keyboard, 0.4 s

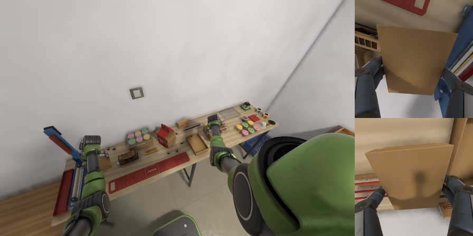R 319 848 689, -8 98 19, -92 0 -39, 103, tips 0 -61 146, 12 59 147, -12 59 146. L -547 789 372, -3 99 15, -81 6 -58, 103, tips 0 60 146, 12 -60 147, -12 -60 147. Base. Camera 1762, 0 70 71, 100 0 0

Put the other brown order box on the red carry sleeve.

R> r35 s1 x15 L> d42 r17 w2 i13 q19 l5 x14
